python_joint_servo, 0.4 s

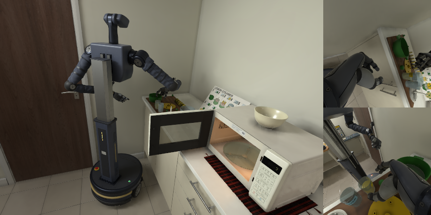R joints 25 47 -32 75 105 -111 -52, 337 -308 117, -76 6 -64, 8 100 0, 70, tips 15 4 124, 23 89 126, 6 90 125, -10 40 66, -21 39 59. L joints -40 18 -19 118 62 -31 39, 240 8 61, -1 -98 -18, -84 -9 53, 10, tips 15 -30 124, 15 -64 125, 6 -44 74, -10 -40 66, -22 -39 59. Torso joints 906. Base. Camera -1109 -837 701, 86 30 -41, 36 -93 6
right.servo_j([0.437, 0.821, -0.565, 1.310, 1.825, -1.936, -0.906])
right.gripper.move(0.070)
right.move_thumb(0.015, 0.004, 0.124)
right.move_index(0.023, 0.089, 0.126)
right.move_middle(0.006, 0.090, 0.125)
right.move_ring(-0.010, 0.040, 0.066)
right.move_little(-0.021, 0.039, 0.059)
left.servo_j([-0.698, 0.309, -0.330, 2.058, 1.073, -0.538, 0.673])
left.gripper.move(0.010)
left.move_thumb(0.015, -0.030, 0.124)
left.move_index(0.015, -0.064, 0.125)
left.move_middle(0.006, -0.044, 0.074)
left.move_ring(-0.010, -0.040, 0.066)
left.move_little(-0.022, -0.039, 0.059)
torso.move(0.906)
base.move(0.000, 0.000, 0.000)

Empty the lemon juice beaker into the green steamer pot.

right.servo_j([0.405, 0.873, -0.645, 1.348, 1.868, -1.849, -0.943])
right.gripper.move(0.071)
left.servo_j([-0.697, 0.309, -0.331, 2.056, 1.075, -0.537, 0.671])
left.move_thumb(0.015, -0.029, 0.125)
left.move_ring(-0.010, -0.040, 0.065)
left.move_little(-0.021, -0.038, 0.059)
